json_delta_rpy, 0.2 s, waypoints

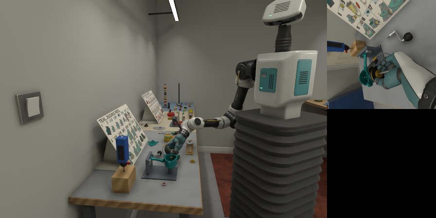R 472 -200 871, 45 88 -13, 63 -42 -65, 24, tips 15 26 125, 24 65 126, 6 65 126, -10 40 66, -22 39 59. Base. Camera 852 627 1300, -37 -91 -21, -92 38 -2

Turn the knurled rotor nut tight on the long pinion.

{"arm": {"position": {"x": 0.0, "y": 0.5, "z": 1.0}, "rotation": {"roll": -1.6, "pitch": -2.2, "yaw": -0.5}, "grip": 0.08, "thumb": {"thumb_x": 1.0, "thumb_y": 15.0, "thumb_z": -4.0}, "index": {"index_x": -1.0, "index_y": -5.0, "index_z": -2.0}, "middle": {"middle_x": 0.0, "middle_y": -5.0, "middle_z": -2.0}, "ring": {"ring_x": 0.0, "ring_y": 1.0, "ring_z": -1.0}, "little": {"little_x": 1.0, "little_y": 0.0, "little_z": -1.0}}, "base": {"forward": 0.0, "left": -0.1, "turn_left": 0.0}}
